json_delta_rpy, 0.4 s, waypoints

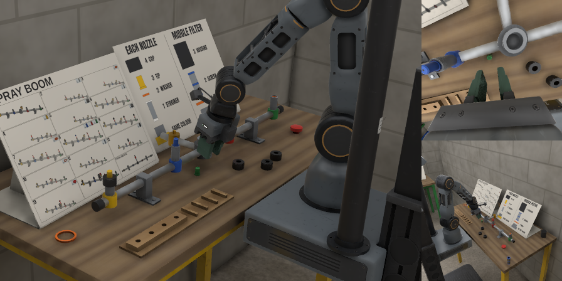R 362 84 81, 29 -3 -96, -10 -100 0, 25. Base. Camera -529 1365 798, 52 -75 -41, -81 -59 5

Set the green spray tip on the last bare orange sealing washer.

{"arm": {"position": {"x": 9.3, "y": 4.3, "z": -36.0}, "rotation": {"roll": 0.1, "pitch": 0.1, "yaw": 0.0}}, "base": {"forward": 0.1, "left": 0.0, "turn_left": 0.0}}
